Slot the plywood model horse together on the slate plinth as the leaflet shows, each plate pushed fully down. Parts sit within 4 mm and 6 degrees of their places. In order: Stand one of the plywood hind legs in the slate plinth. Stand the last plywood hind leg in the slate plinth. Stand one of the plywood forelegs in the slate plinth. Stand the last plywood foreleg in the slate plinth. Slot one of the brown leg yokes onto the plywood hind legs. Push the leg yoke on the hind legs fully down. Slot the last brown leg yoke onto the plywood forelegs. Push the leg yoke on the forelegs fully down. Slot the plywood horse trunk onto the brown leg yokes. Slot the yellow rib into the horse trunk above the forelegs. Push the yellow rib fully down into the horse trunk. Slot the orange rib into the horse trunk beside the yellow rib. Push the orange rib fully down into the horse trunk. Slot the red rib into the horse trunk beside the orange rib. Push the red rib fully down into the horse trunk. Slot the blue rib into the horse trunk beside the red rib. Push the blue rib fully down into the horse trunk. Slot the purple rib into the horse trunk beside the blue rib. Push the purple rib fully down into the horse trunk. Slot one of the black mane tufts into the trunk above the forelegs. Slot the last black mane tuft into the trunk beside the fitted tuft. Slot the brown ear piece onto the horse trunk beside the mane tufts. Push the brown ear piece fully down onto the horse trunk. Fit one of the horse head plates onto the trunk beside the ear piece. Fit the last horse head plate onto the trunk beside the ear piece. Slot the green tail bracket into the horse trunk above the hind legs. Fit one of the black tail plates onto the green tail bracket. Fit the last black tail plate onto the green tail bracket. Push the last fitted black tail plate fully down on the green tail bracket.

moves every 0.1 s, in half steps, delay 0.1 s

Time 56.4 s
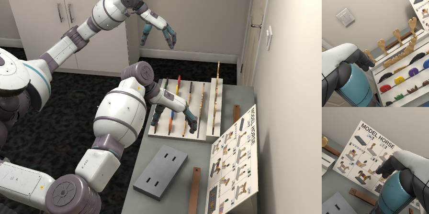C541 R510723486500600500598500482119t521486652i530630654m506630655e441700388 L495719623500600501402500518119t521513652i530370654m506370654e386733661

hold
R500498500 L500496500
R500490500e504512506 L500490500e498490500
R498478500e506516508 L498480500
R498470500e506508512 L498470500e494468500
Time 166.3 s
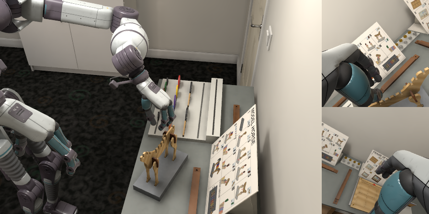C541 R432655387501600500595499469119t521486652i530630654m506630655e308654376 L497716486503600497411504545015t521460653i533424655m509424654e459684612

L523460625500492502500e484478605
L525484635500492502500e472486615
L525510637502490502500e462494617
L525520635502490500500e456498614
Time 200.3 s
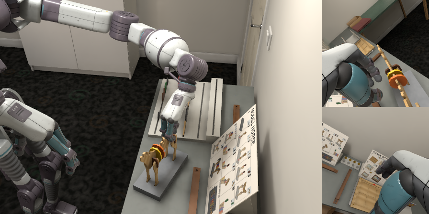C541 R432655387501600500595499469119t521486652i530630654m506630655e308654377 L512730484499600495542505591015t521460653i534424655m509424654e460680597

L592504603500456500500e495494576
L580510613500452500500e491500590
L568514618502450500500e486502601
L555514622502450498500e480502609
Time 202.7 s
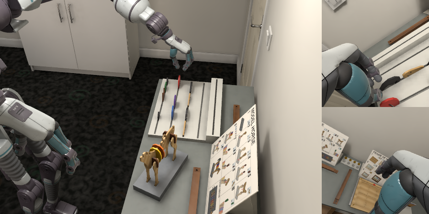C541 R432654387501600500595499469119t521486652i530630654m506630655e308654377 L524755629504600500402504517015t521460653i534424655m509424654e407667698

hold
hold
hold
hold
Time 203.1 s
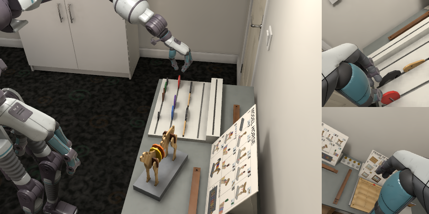C541 R432655387501600500595499469119t521486652i530630654m506630655e308654377 L523759631503600500402503517015t521460653i534424655m509424654e407667698

hold
L498518500
L496536500
L494550498
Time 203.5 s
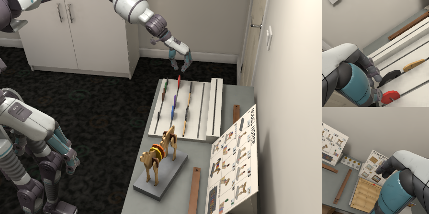C541 R432654387501600500595499469119t521486652i530630654m506630655e308654377 L522760631503600500402503517015t521460653i534424655m509424654e407667698

L496548498
L498542500
L500534502
L500518500
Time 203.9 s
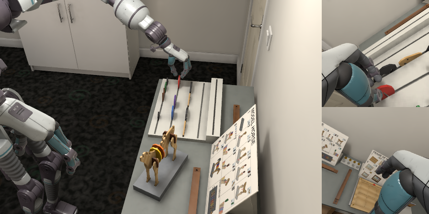C541 R432655387501600500595499469119t521486652i530630654m506630655e308654377 L521769631503600500402503517015t521460653i534424655m509424654e408671697

hold
L500502500
hold
hold
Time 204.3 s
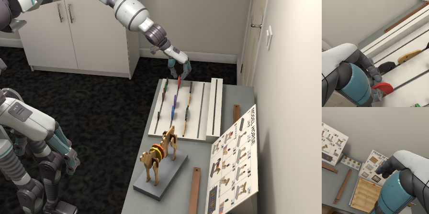C541 R432654387501600500595499469119t521486652i530630654m506630655e308654377 L522772631503600500402503517015t521460653i534424655m509424654e408672696

hold
Lt500497500i500504500m500503500
L502502500t500496500i500506500m500504500
Lt500496500i500506500m500504500
L500502500t500496500i500506499m500505500
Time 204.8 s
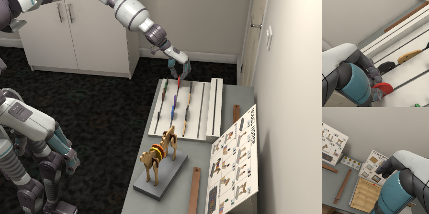C541 R432655387501600500595499469119t521486652i530630654m506630655e308654377 L522772631503600500402503517010t521458653i534427655m509427654e408672696

Lt500496500i500506499m500505500
Lt500501500i500501500m500505500
Lt500499500m500501500
Lt501488496i498505498m500504498
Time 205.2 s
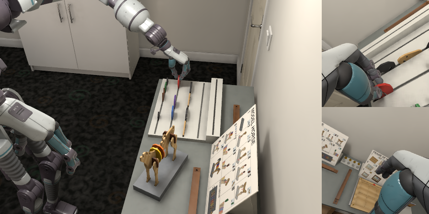C541 R432655387501600500595499469119t521486652i530630654m506630655e308654377 L522772631503600500402503517004t521456654i534432655m509432655e408672696

Lt503476491i497511495m499508495
Lt504469487i497515494m499513493
L500496500t504471488
L500478500i497514494
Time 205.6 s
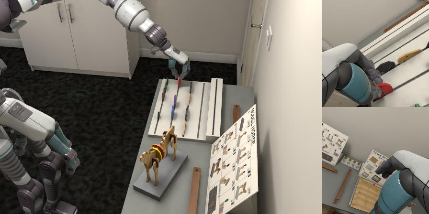C541 R432655387501600500595499469119t521486652i530630654m506630655e308654377 L522772631503600500402503517000t521453653i534433654m509432654e408672696

L500454496e496476508
L495430474500506500500
L490420446500512500500
L487422414500524500500
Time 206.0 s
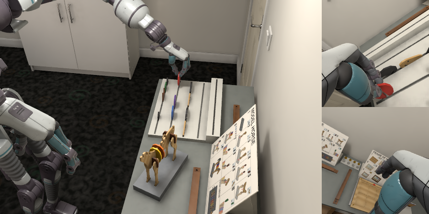C541 R432655387500600500595500469119t521486652i530630654m506630655e308654376 L521764629503600500402503519000t522453653i534433654m510432654e408668698

L484430393500534500500
L482440381500542502500
L482444379500546502500
L482452381500550502500e543502468
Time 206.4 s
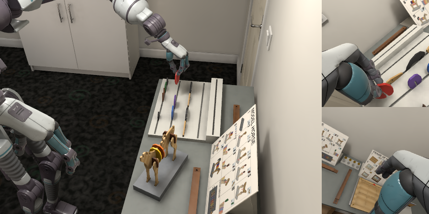C541 R432655387500600500595499469119t521486652i530630654m506630655e308654376 L518750609503600499408503539000t522453653i534433654m510432654e411667696

L482456385498550500500e547502464
L484456389498550500500e549504460
L482462391498550502500e550510456
L486462392498550502500e552510450
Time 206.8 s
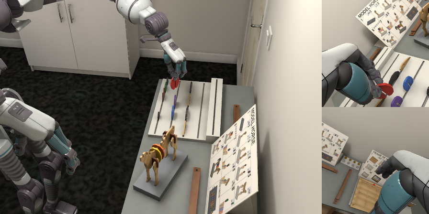C541 R432655387500600500595500469119t521486652i530630654m506630655e308654376 L514741586503600499427503568000t522453653i534433654m510432654e420668689

L486466394500548502500e556512444
L486466394500548500500e556512440
L482470395498550500500e558514434
L484468395498550500500e557512428
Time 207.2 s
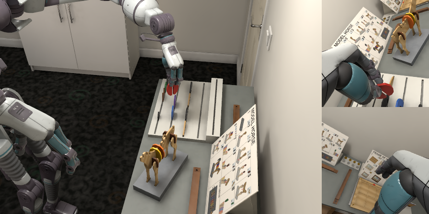C541 R432655387500600500595500469119t521486652i530630654m506630655e308654377 L511733564502600498454502589000t522453653i534433654m510432654e431670678

L484468395500548502500e559512420
L484468393500548502500e561510412
L484468391500550500500e561508406
L482470387500550500500i497513495m497513493e558506396
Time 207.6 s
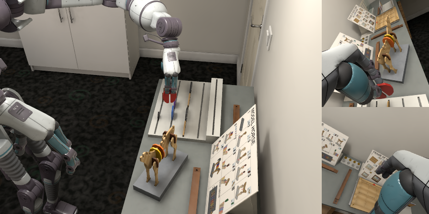C541 R432655387500600500595499469119t521486652i530630654m506630655e308654377 L508727542501600497487503599000t522453653i534433654m510432654e443673662

L482470381500548500500e556506384
L481468375500548502500e553500374
L479474371500546502500e551498364
L479478369500544500500e543496360
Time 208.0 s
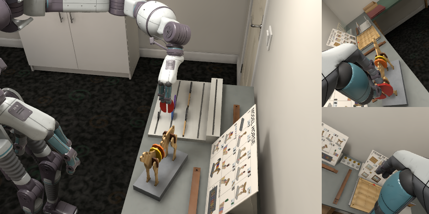C541 R432654387501600500595499469119t521486652i530630654m506630655e308654377 L504720519500600497522503597000t521453653i534433654m509432654e454674639

L479484369500538500500e533494359
L480502379500526500500e521500373
L482526397500514500500e510510396
L490544438500506498500
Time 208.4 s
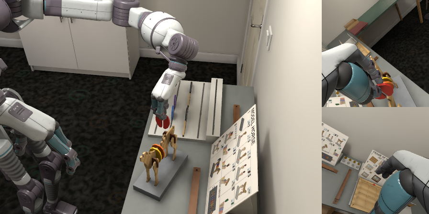C541 R432654387500600500595499469119t521486652i530630654m506630655e308654377 L500718492498600497547503588000t521453653i534433654m509432654e461673611

L497544476
L500532500
hold
hold
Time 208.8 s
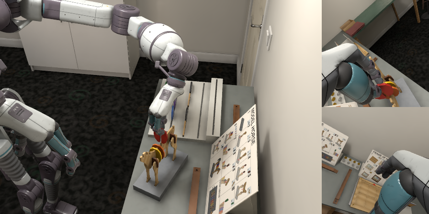C541 R432655387500600500595500469119t521486652i530630654m506630655e308654377 L499726484498600498550503587000t521453653i534433654m509432654e461677602

L500500500
hold
hold
L500502502500498502500
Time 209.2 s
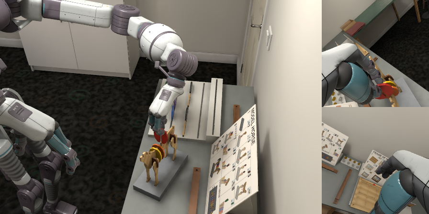C541 R432655387501600500595499469119t521486652i530630654m506630655e308654377 L499726484499600497549503587000t521453653i534433654m509432654e461677603

L498504502500496504500
L498508500500496504500
L500510500
L500512500
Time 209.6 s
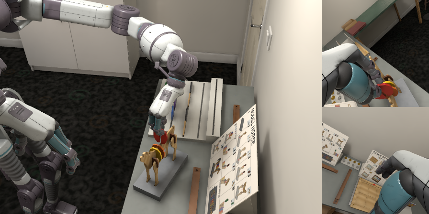C541 R432654387501600500595499469119t521486652i530630654m506630655e308654377 L498727484497600497548504588000t521453653i534433654m509432654e461678603

L500512500
L500512500
L500512500
L500512500
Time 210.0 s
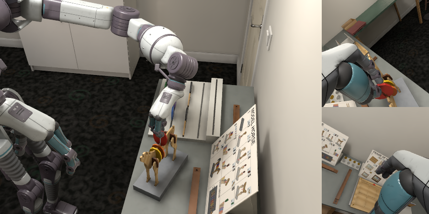C541 R432655387501600500595499469119t521486652i530630654m506630655e308654377 L498729484497600497547504588000t521453653i534433654m509432654e461679603

L500512500
L500512500
L500512500
L500512500
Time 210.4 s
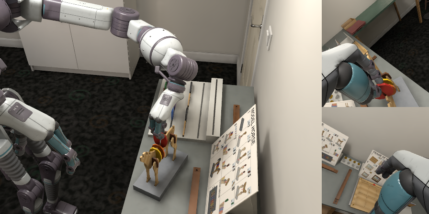C541 R432655387501600500595499469119t521486652i530630654m506630655e308654377 L498732484497600497548504588000t521453653i534433654m509432654e460680603

L500512500
L500512500
L500512498
L500512498e500498500
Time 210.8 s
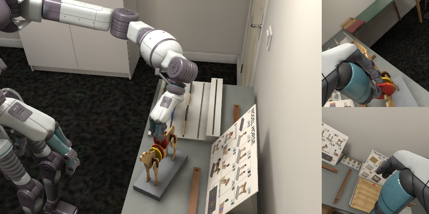C541 R432655387501600500595499469119t521486652i530630654m506630655e308654377 L498734484497600497547504588000t521453653i534433654m509432654e460682602

L500512500
L500510502
L500514502
L500514500
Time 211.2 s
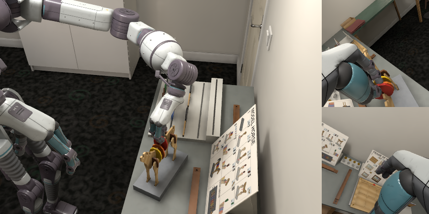C541 R432654387501600500595499469119t521486652i530630654m506630655e308654377 L498736484497600497547504588000t521453653i534433654m509432654e460682602

L500512498
L500510498
L500510500
L500508502t504473489i496514494
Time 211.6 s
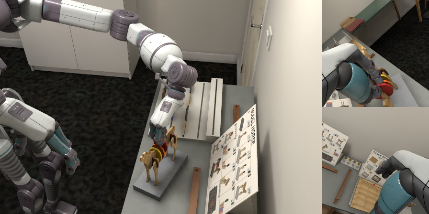C541 R432655387501600500595499469119t521486652i530630654m506630655e308654377 L498739484497600497548504588000t521453653i534433654m509432654e460683602

L500506502
L500506500
hold
L500504500
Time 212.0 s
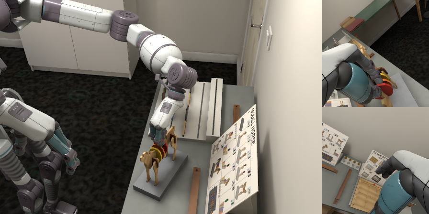C541 R432654387501600500595499469119t521486652i530630654m506630655e308654377 L498740484497600497548504588000t521453653i534433654m509432654e459684602

L500502500
hold
hold
hold
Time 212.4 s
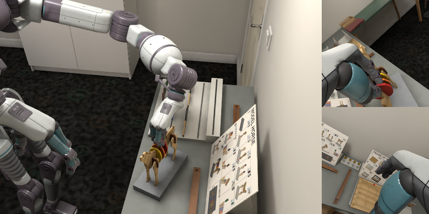C541 R432655387501600500595499469119t521486652i530630654m506630655e308654377 L498741484497600497548504588000t521453653i534433654m509432654e459684602

Lt502486495i498507497m499507496
Lt501500500i500501500m500501500
Lt500501500i500499500m500499500
hold
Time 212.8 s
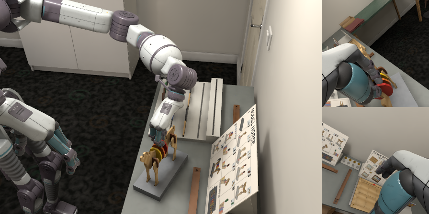C541 R432655387501600500595499469119t521486652i530630654m506630655e308654377 L498741484497600497548504588002t521454653i533432655m508432654e459684602

Lt500500499i500499500m500499500
Li500499500m500499500
Lt500504500i500494500m500494500
Lt500505501i500492500m500492500
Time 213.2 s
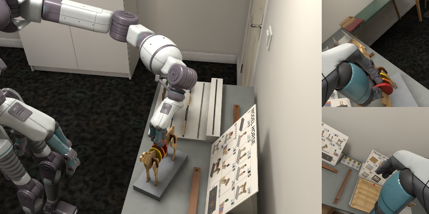C541 R432655387501600500595499469119t521486652i530630654m506630655e308654377 L498741484497600497548504588005t521456652i534431655m509431654e459684602

hold
Lt500501500i500497500m500498500
L500498500i500499500
L500494498
